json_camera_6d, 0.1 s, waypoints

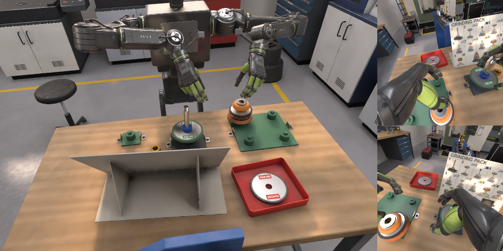R 55 -127 930, 51 64 58, 1 67 -75, 63, tips 15 8 124, 24 86 125, 6 86 125, -10 40 66, -21 39 60. L 204 -143 942, -43 74 51, -22 -64 74, 62, tips 15 -8 124, 23 -86 125, 6 -86 125, -10 -40 66, -21 -39 59. Base. Camera 723, -4 -75 -66
{"right": {"position": [0.055, -0.127, 0.930], "rotation": [0.863, -0.381, -0.333, 0.007, 0.667, -0.745], "gripper": 0.063, "thumb": [0.015, 0.008, 0.124], "index": [0.024, 0.086, 0.125], "middle": [0.006, 0.086, 0.125], "ring": [-0.010, 0.040, 0.066], "little": [-0.021, 0.039, 0.060]}, "left": {"position": [0.204, -0.143, 0.942], "rotation": [-0.879, -0.204, -0.431, -0.216, -0.636, 0.741], "gripper": 0.062, "thumb": [0.015, -0.008, 0.124], "index": [0.023, -0.086, 0.125], "middle": [0.006, -0.086, 0.125], "ring": [-0.010, -0.040, 0.066], "little": [-0.021, -0.039, 0.059]}, "base": [0.000, 0.000, 0.000]}

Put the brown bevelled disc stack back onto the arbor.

{"right": {"position": [0.117, -0.126, 0.973], "rotation": [0.884, -0.358, -0.302, 0.015, 0.665, -0.747], "gripper": 0.062, "thumb": [0.014, 0.008, 0.124], "index": [0.024, 0.087, 0.125], "middle": [0.006, 0.086, 0.125], "ring": [-0.010, 0.040, 0.066], "little": [-0.022, 0.039, 0.059]}, "left": {"position": [0.266, -0.142, 0.985], "rotation": [-0.897, -0.189, -0.399, -0.199, -0.634, 0.747], "gripper": 0.062, "thumb": [0.015, -0.009, 0.124], "index": [0.023, -0.086, 0.125], "middle": [0.006, -0.085, 0.125], "ring": [-0.010, -0.040, 0.066], "little": [-0.021, -0.039, 0.059]}, "base": [0.000, 0.000, 0.000]}
